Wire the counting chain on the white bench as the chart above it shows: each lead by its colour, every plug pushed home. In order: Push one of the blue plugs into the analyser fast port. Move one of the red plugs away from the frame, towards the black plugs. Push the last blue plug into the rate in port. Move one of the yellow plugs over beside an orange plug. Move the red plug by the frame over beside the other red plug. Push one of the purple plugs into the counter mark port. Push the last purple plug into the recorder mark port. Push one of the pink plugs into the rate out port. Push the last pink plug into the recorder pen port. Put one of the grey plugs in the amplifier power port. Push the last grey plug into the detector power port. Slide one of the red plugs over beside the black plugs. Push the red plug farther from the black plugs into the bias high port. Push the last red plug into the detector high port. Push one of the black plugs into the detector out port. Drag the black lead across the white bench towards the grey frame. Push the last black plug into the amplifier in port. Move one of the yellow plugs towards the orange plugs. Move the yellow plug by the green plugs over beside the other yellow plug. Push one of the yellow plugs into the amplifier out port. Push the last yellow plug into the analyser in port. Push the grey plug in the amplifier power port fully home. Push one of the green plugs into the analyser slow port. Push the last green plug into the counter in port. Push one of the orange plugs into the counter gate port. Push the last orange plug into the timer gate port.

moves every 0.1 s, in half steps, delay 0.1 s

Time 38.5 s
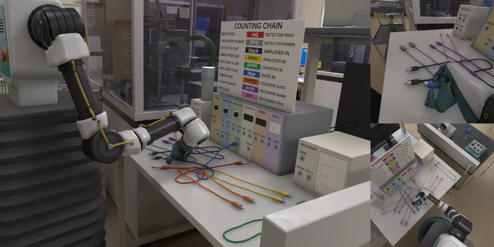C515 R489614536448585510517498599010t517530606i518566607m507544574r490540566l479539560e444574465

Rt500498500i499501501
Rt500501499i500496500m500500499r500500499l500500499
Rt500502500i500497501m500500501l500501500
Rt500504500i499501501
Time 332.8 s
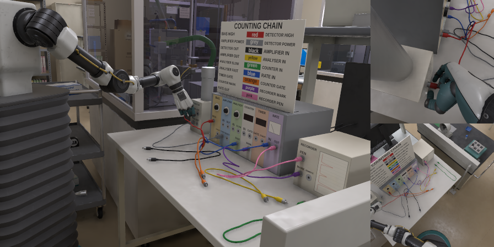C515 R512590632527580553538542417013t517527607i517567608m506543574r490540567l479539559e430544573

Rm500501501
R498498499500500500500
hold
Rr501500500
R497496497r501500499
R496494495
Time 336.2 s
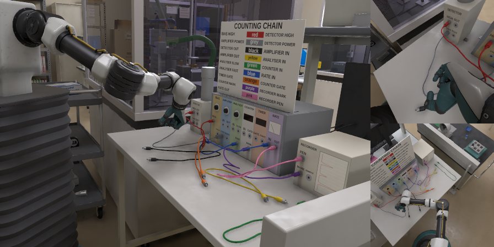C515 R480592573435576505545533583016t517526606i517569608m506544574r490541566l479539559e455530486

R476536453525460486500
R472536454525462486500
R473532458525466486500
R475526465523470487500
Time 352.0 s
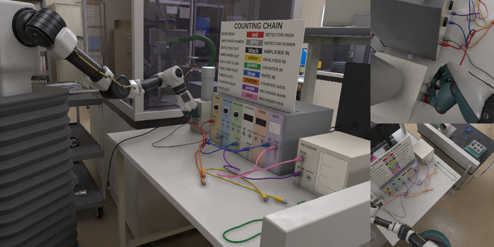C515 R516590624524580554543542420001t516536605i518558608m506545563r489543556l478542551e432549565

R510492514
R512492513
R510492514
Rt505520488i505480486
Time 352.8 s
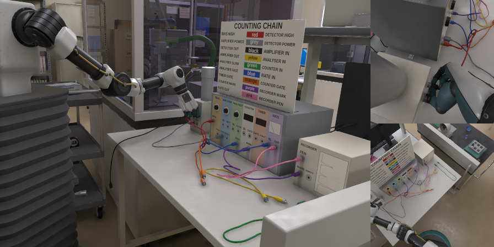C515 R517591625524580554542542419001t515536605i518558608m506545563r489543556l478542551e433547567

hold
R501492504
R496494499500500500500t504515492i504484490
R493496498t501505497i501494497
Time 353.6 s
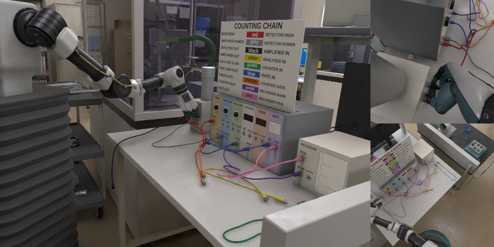C515 R516591624525580554542542419003t515534606i518560608m506545563r489543556l478542551e433548566

Rt501495501i499506500m500498507r500499503l500499503
Rt502498501i500503500m500499507r500498506l501498505
Rm500500506l500500503
Ri500499500r500500502l500500503
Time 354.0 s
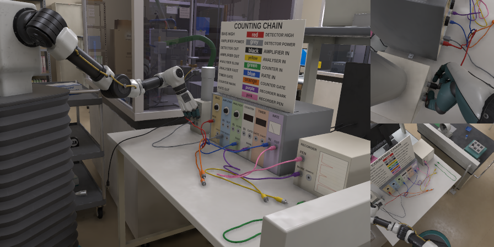C515 R516591625524580554542542419012t516528606i517567608m506543570r490542560l478540554e432548566

Rm500500503r500500502l500500503
Rr500500502l501500502
hold
Rr500500502l501500501
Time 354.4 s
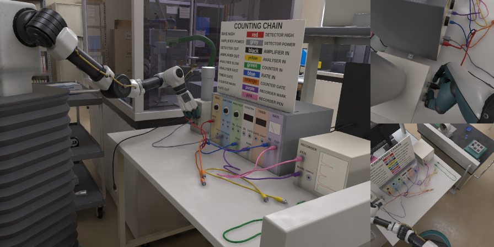C515 R516591624524580554542542419012t517528606i517566608m506543574r490541563l478540558e432548566

Rm500501501
Rl500499501
R498496499r500499501
hold
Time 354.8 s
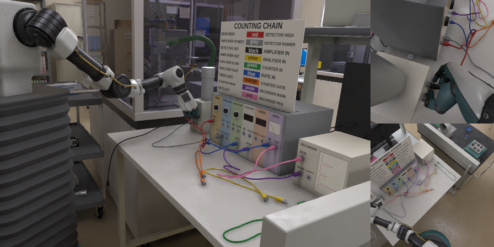C515 R516591624524580554542542419012t517528606i517566608m506544574r490541565l479540559e432548566

hold
R498496499
hold
hold
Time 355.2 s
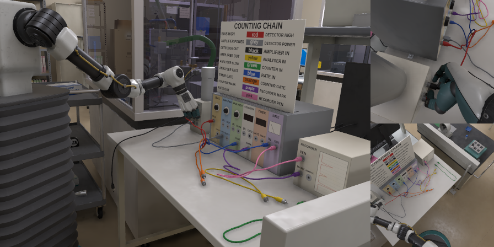C515 R516591624524580554542542419012t517528606i517566608m506544574r490540566l478539559e432548566

hold
hold
hold
hold
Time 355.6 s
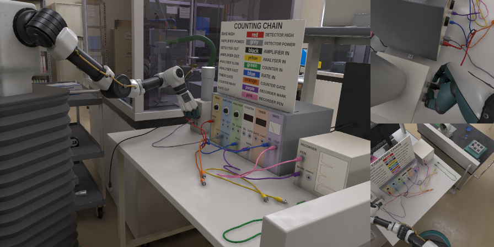C515 R516591624524580554542542419012t517528606i517566608m506544574r490540566l478539559e432548566

hold
R495492497
R494488493
R488482487
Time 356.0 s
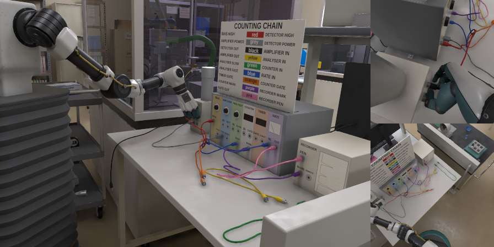C515 R516590624524580554542542419012t517528606i517566608m506544574r490540566l478539559e432548566

R481476478t500499500i500501500
R472468469500498500500
R464464463498494501500t501500500i500499500
R462468461499484502500i500499500
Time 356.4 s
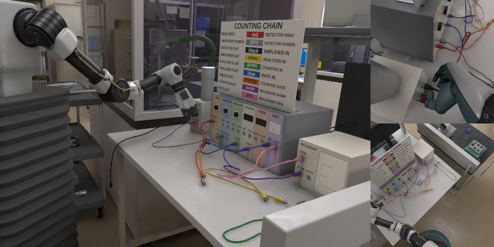C515 R513587620524580554542542420013t517527606i517567608m506544575r490540566l478539559e431553561

R460476464498472507500
R464488469498458509500
R467496474498448509500
R471502477498442507500t499500500
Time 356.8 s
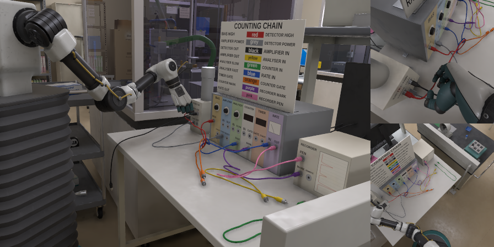C515 R505582613511582557555542428012t518528606i517566608m506544575r490540566l478539559e431560551

R469502480497440505500
R467502480499440502500
R465502479500438500500
R464502477501438498500
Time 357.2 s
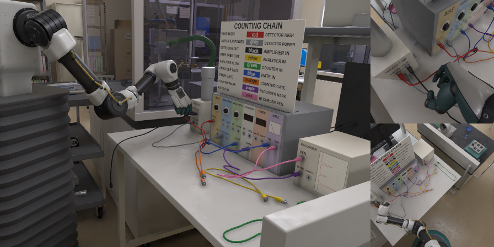C515 R498583609485583554578544455012t517528606i517566608m506544575r490540566l478539559e433562539

R464502475501440496500
R462502476501440496500
R460500476503440495500
R457498475503440495500
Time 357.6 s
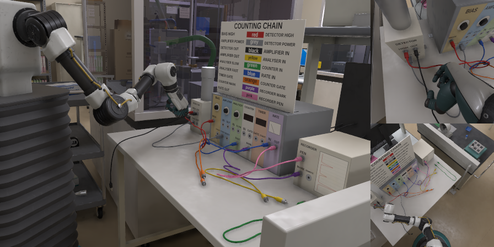C515 R490585604466583544591542492012t517528606i517566608m506544575r490540566l478539559e436563524

R457498473503440495500
R457496473503440495500
R455496474503438495500
R455496474503440497500
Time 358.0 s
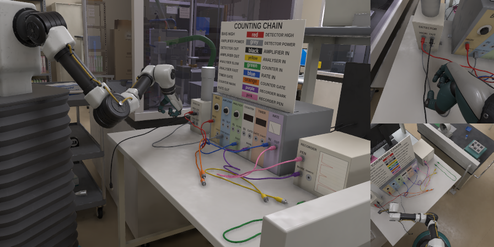C515 R481585598454584528587538531012t517528606i517566608m506544575r490540566l478539559e441559510

R455498474505440496500
R455502474505440496500
R454506472507440494500
R454510472508440493500
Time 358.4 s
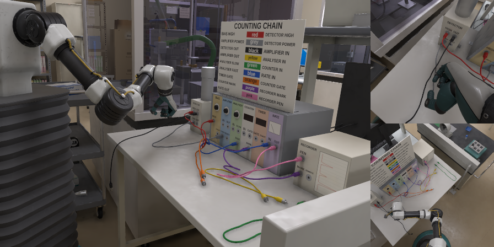C515 R472585592448585509567534566012t517528606i517566608m506544575r490540566l478539559e445552500

R456514471511440495500
R458520471511442495500
R459524468513442494500
R461528467515442494500
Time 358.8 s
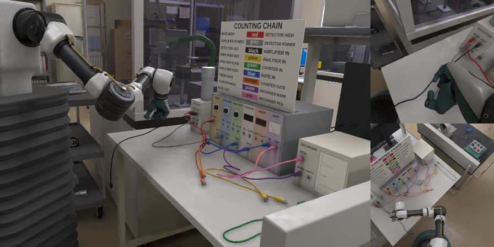C515 R463589585452587493535526590012t517528606i517566608m506544575r490540566l478539559e447547492

R461532466517442495500
R460538464519442494500
R462538463521444494500
R468532468519450494500
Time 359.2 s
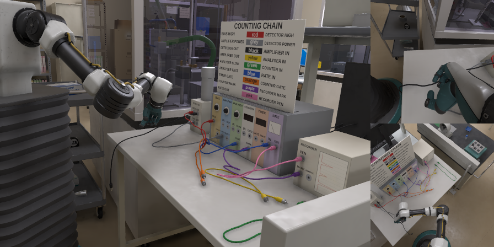C515 R456596577460591486497514599012t517528606i517566608m506544575r490540566l478539559e447544487

R471526473518458497500
R477520479514468498500
R486512487510480499500
R492504494506490498500
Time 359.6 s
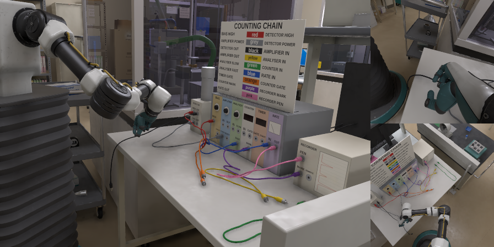C515 R451602572467594487468502595012t517528606i517566608m506544575r490540566l478539559e445543484

R496500499
hold
hold
hold
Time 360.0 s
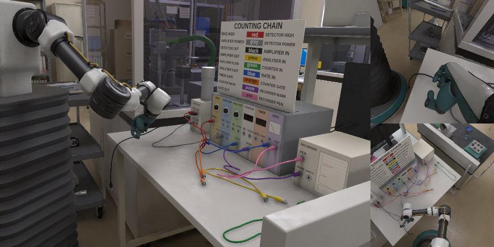C515 R450603571468594488464500593012t517528606i517566608m506544575r490540566l478539559e445543483

hold
R499498504
hold
R499498502
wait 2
R488498508502500493500
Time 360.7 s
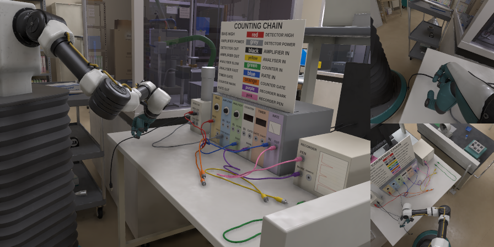C515 R450603571468594488464500593012t517528606i517566608m506544575r490540566l478539559e445544484

R473498516504500486500
R458498527507500479500
R451500533510500476500
R458508527509500481500
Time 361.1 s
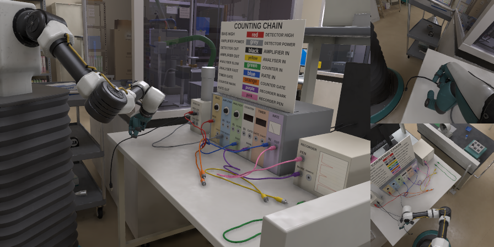C515 R446604574476597490464501593012t517528606i517566608m506544575r490540566l478539559e441548483

R472518517507500488500
R486528508
R490532503
R492528500
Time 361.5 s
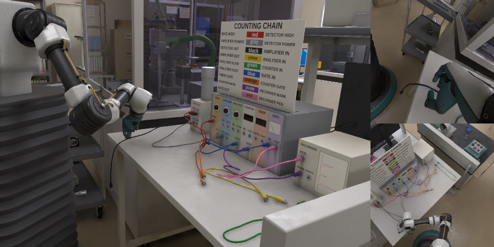C515 R440607578486599495464500593012t517528606i517566608m506544575r490540566l478539559e430558485

R494520502
R494510502
R498502501499500498500
R498498501
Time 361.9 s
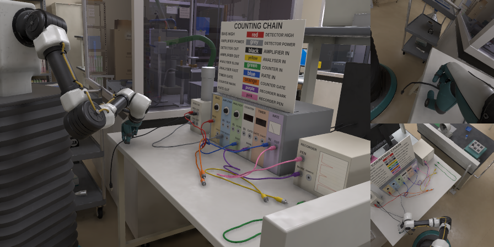C515 R439612578485599495464499593012t517528606i517566608m506544575r490540566l478539559e425562486

Rt501505500i501495500
hold
Rt500504500i500495500
Rt500502500i500495500
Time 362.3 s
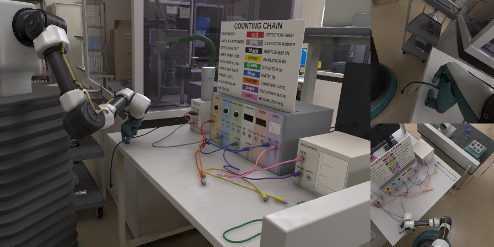C515 R439612578486599495464500593007t518531606i518563608m506544575r490540566l478539559e425562486

Ri501495500
Rt500502500i501495500
Rt500503500i501495500
Rt500503500i500495500
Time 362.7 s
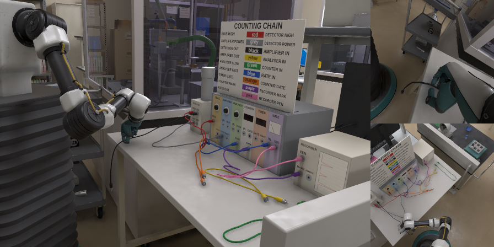C515 R439612578486599495464500593002t518534607i519557608m506544575r490540566l478539559e425562486

Rt500503500i500495499
Rt500503500i501495499
Rt500504499i501495498
Rt500505499i501495498
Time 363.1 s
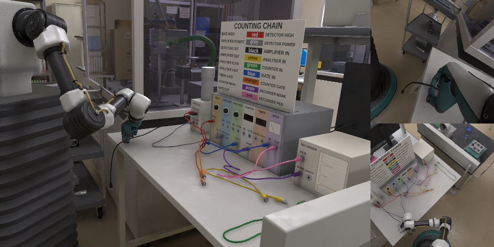C515 R439612578486599495464500593000t517536607i519553609m506544575r490540566l478539559e425562486

Rt500501499i500498499
Rt500503498i500496497m500500499r500500499l501500499
Rt501506496i501493495m500500497r500500497l501500497
Rt501508496i502492495
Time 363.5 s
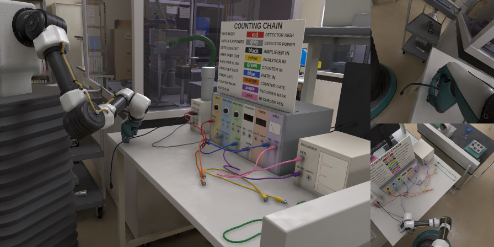C515 R439612578486599495464500593000t517537607i519552609m506544574r490540566l478539559e425562486

Rm500500497r500500497
Rm500500497r500500497l501501498
Rt500507497m500500497l501501498
Ri497494496m500500497r500500497l501501498
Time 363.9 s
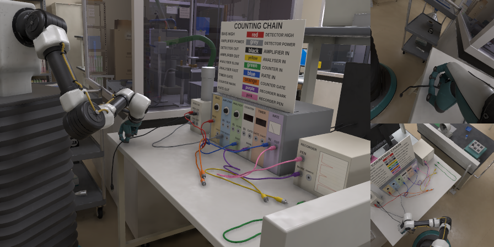C515 R439612578486599495464500593000t518538606i523551608m506544570r490540562l479539556e425562486

Rm500500497r500501497l500500498
Rm500500497l500500498
Rm500500497r500501497l500500498
Rm500500497l500501498
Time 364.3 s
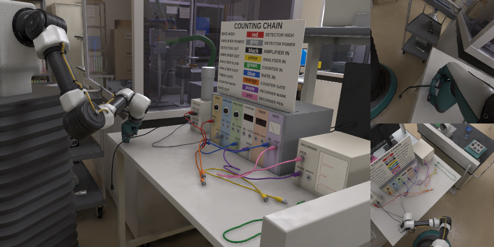C515 R439612578486599495464500593000t517538606i519551608m506544567r490540559l479540553e425562486

Rm500500497r500501498
Rm500501498r500501499
Rr500502499l500501499
hold
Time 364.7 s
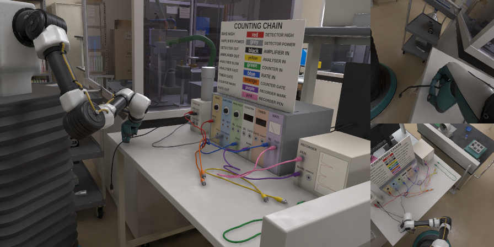C515 R439612578486599495464500593000t517538606i519551608m506544563r490541556l478541551e425562486

hold
hold
hold
R501492504499500502500
